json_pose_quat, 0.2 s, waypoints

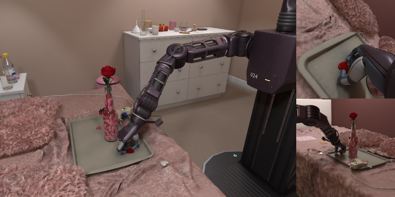R 655 -81 -2, 1 1 -100, 98 21 1, 16, tips 14 18 90, 14 58 90, 5 37 61, -8 34 54, -18 33 49. Camera 861 524 514, -39 -82 -42, -91 42 1
{"arm": {"position": [0.655, -0.081, -0.002], "rotation": [0.003, 0.628, 0.778, 0.007], "gripper": 0.016, "thumb": [0.014, 0.018, 0.090], "index": [0.014, 0.058, 0.090], "middle": [0.005, 0.037, 0.061], "ring": [-0.008, 0.034, 0.054], "little": [-0.018, 0.033, 0.049]}}

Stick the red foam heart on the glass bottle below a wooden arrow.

{"arm": {"position": [0.653, -0.082, -0.006], "rotation": [0.003, 0.628, 0.778, 0.005], "gripper": 0.001, "thumb": [0.014, 0.021, 0.090], "index": [0.015, 0.053, 0.090], "middle": [0.005, 0.037, 0.060], "ring": [-0.008, 0.034, 0.053], "little": [-0.018, 0.033, 0.048]}}
